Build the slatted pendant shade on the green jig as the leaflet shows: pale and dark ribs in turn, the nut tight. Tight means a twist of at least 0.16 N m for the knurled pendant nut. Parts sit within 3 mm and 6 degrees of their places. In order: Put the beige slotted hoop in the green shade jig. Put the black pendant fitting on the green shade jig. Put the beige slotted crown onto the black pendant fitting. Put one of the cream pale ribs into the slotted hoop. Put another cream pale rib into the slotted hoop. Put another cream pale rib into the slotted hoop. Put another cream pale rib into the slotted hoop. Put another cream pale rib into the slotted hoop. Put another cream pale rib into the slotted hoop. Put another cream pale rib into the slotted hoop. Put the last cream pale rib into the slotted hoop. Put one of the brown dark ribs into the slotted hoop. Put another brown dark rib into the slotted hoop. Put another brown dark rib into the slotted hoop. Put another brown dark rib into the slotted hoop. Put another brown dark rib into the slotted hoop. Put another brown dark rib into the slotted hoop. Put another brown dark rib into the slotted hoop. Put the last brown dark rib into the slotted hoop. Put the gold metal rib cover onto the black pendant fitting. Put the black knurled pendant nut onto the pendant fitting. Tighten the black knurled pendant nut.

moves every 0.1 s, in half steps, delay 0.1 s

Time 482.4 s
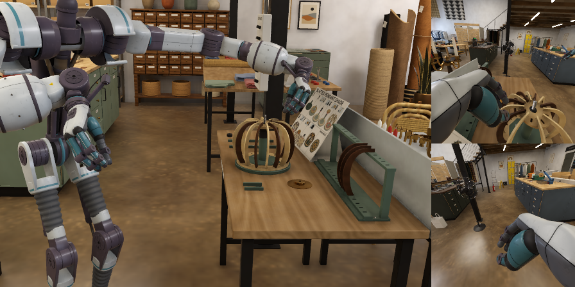C517 R426599518556581483470500405015t521540654i533575655m509575655e300577512 L579599698450580467463515592014t521460653i533425655m509425654e495538766

hold
hold
B501499501
B503496505
B505491509
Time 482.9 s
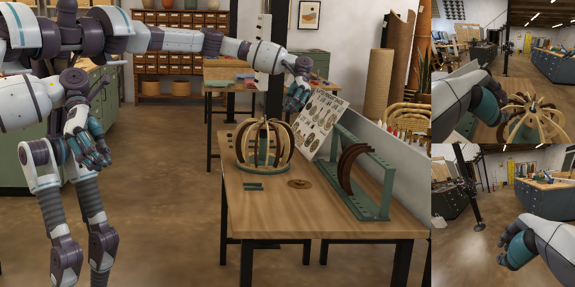C517 R427599518556581483471500404015t521540654i533575655m509575655e301577511 L579599698450580467462515591014t521460653i533425655m509425654e494537766

B508486513
B511483517
B514479522
B516476525
B518473528
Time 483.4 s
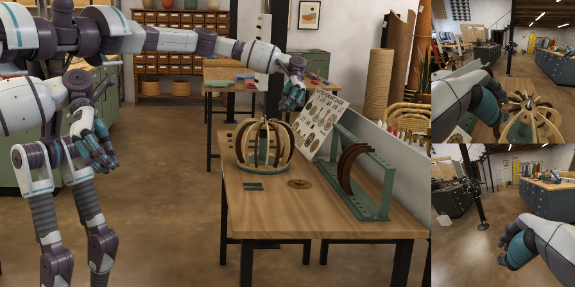C517 R433599513557581486476500403015t521540654i533575655m509575655e307577500 L574599702452580464457515589014t521460653i533425655m509425654e487537765

B520470531
B521467534
B522465536
B524464538
B525463539
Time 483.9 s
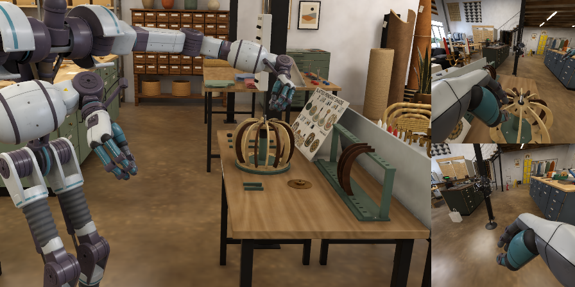C517 R449599502558581494490500401015t521540654i533575655m509575655e328577471 L564599709458580458445515582014t521460653i533425655m509425654e467537759

B526462540
B526462540
B525462540
B525463539
B524464537
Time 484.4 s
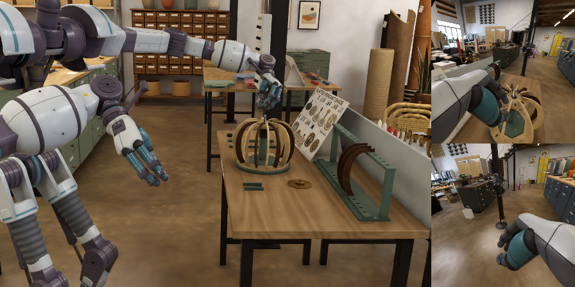C517 R467599495558581502503500400015t521540654i533575655m509575655e348577450 L553599714464580452435515574014t521460653i533425655m509425654e452537752

L501500502 B523465536
B521467534
B520469532
B518472529
B516475526
